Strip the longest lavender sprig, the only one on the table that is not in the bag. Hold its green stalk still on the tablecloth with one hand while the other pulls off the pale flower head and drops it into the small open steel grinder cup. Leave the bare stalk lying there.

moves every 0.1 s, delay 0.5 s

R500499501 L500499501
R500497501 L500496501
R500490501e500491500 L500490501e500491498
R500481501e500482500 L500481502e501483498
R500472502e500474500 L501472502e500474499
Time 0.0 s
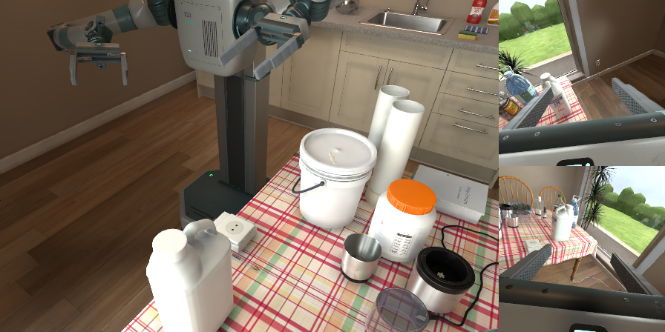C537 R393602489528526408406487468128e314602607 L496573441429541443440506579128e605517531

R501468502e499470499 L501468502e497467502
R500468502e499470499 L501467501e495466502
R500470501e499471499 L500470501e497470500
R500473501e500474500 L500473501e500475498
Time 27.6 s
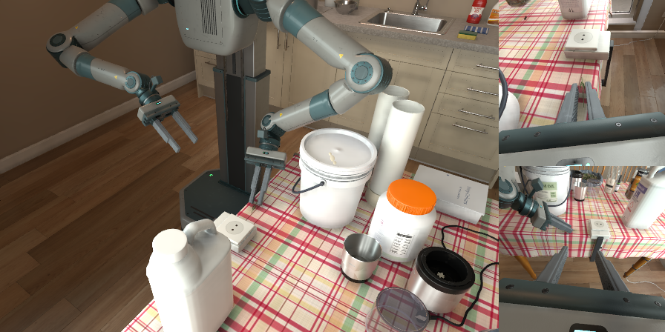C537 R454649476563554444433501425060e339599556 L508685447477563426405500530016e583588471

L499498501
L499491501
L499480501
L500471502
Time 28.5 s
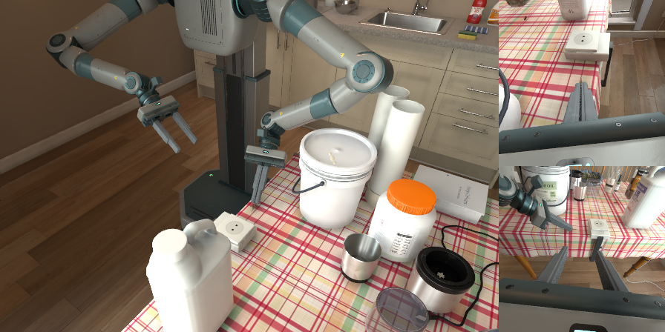C537 R454650476563554444433501425060e339599556 L507683447477564426405500530001e584586472

L496482479500491500500
L493474463501485500500
L492473452501480500500e479495481
L490476443501478501500e471495476
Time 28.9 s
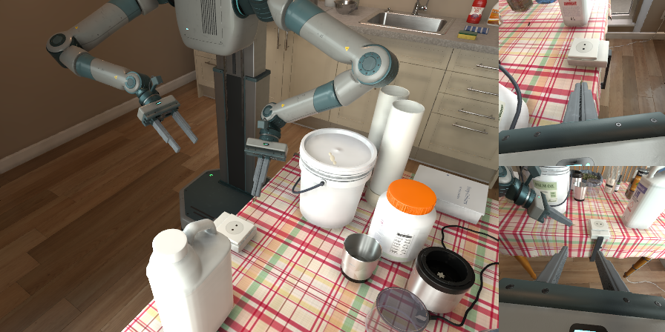C537 R454650476563554444433501425060e339599556 L508677447477564427405500530001e587583473

L489481440500477501500
L489486440500477500500
L490491442500477500500
L492496445500477500500
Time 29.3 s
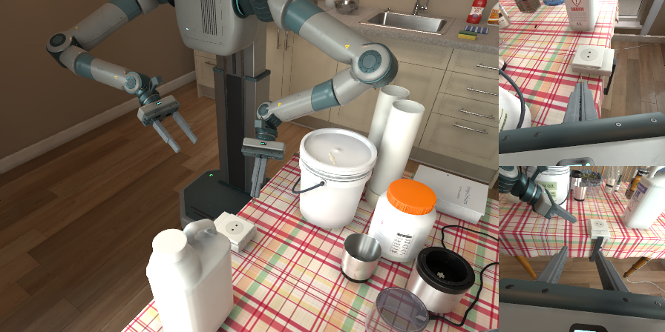C537 R455650476563554444433501425060e339599556 L507672440483564425402499521001e585582471

L494501449500477500500
L496506454499477499500
L499510460499477499500
L502515467499477499500
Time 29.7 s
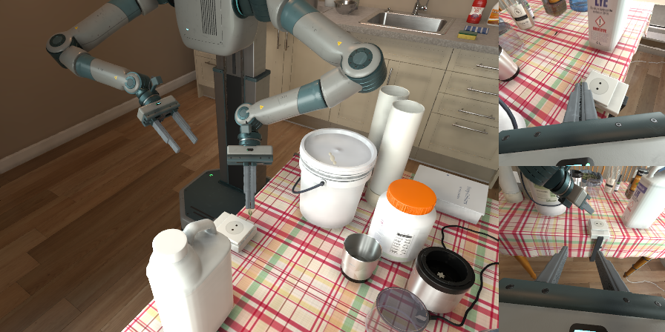C537 R454650476563554444433501425060e339599556 L503666419503565424400498494001e575581462

L505518473499478499500
L508523480500478499500
L510525487500478499500
L511526494499481499500
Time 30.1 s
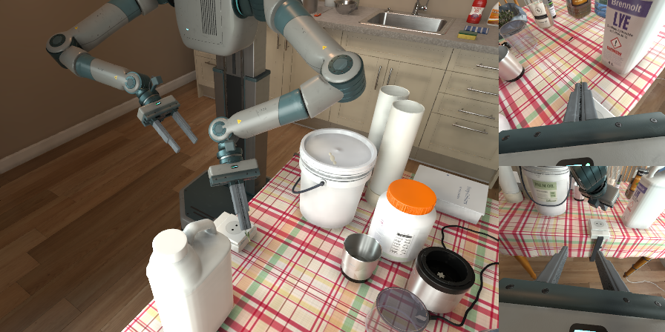C537 R454650476563554444433501425060e339599556 L501666400525565428406499466001e560584455

L511525499499484499500e472517501
L509521501
L505515499
L502510500500499500500
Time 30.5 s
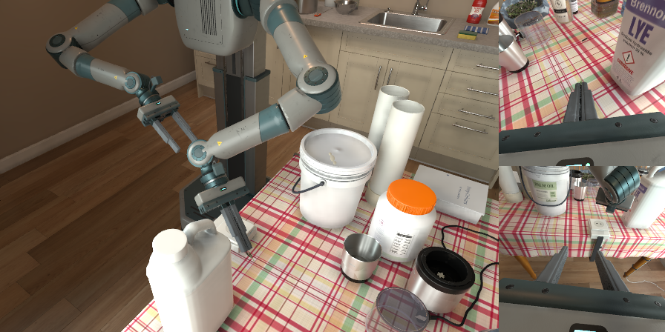C537 R454650476563554444433501425060e339599556 L502672389545564438419500442001e546590452

L501506501
hold
hold
hold
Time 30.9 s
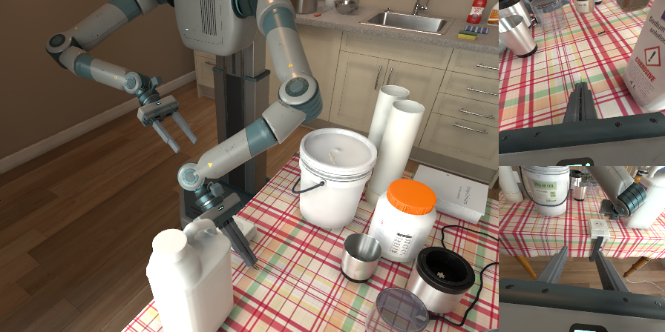C537 R454650476563554444433501425060e339599556 L506682387557564448433500426001e536597452

L500499501
hold
L500499501500500500519
hold
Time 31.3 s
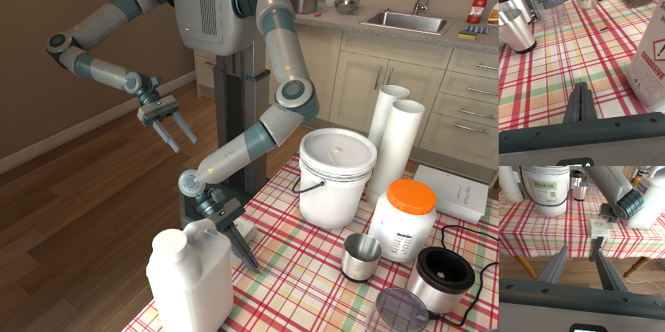C537 R454650476563554444433501425060e339599556 L507685387558564449434500425001e534598452

hold
hold
L500493501
L500484501
L497469504
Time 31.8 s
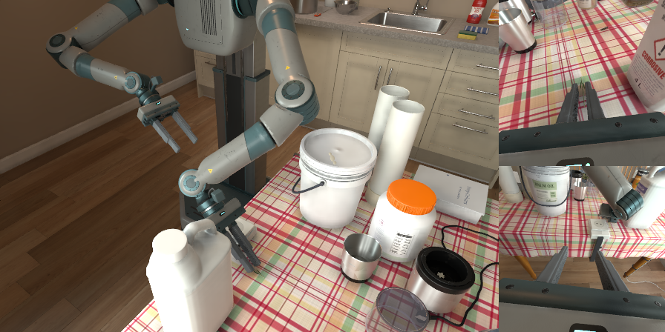C537 R454650476563554444433501425060e339599556 L507685387557564449433500425020e535598452

L492454509
L484445515499500500540
L477443521
L474449524
L476458523
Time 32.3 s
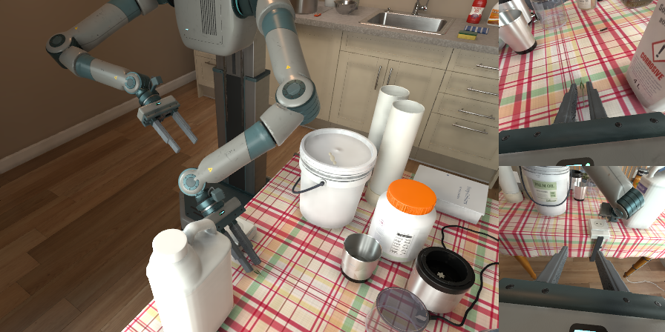C537 R454650476563554444433501425060e339599556 L506683387557564449433500425020e535597452

L482470517e488489494
hold
L496493504
hold
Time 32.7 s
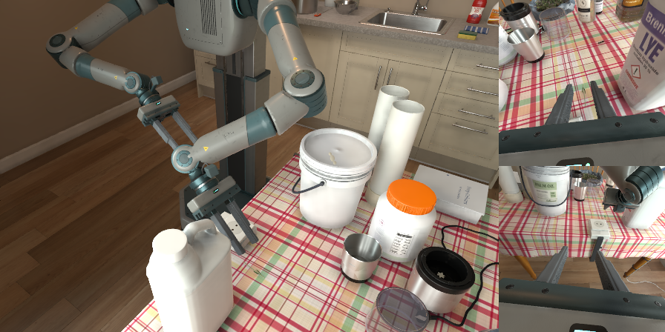C537 R454650476563554444433501425060e339599556 L502666391557564448433499426053e539590450

hold
hold
hold
hold
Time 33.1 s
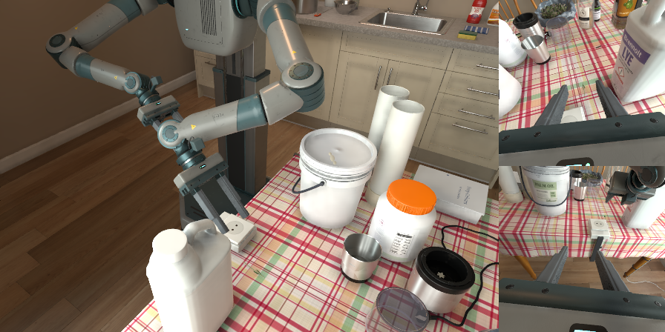C537 R454650476563554444433501425060e339599556 L495655397557564448433499426060e536586448

L500498502
hold
hold
hold
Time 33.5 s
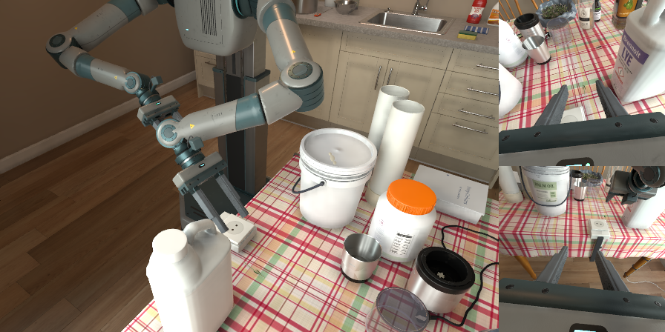C537 R454650476563554444433501425060e339599556 L495655397557564448433500425060e536586448

hold
hold
hold
hold
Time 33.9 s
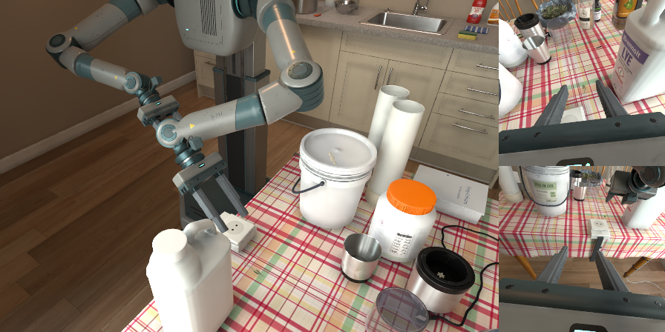C537 R454650476563554444433501425060e339599556 L495655397557564448433500425060e536586448

hold
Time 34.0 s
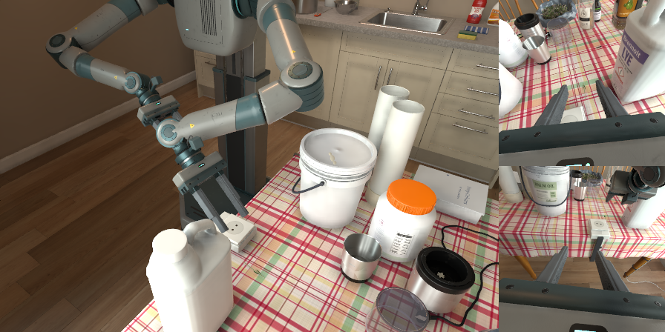C537 R454650476563554444433501425060e339599556 L495655397557564448433500425060e536586448

hold
hold
hold
hold
hold
L499498501
done
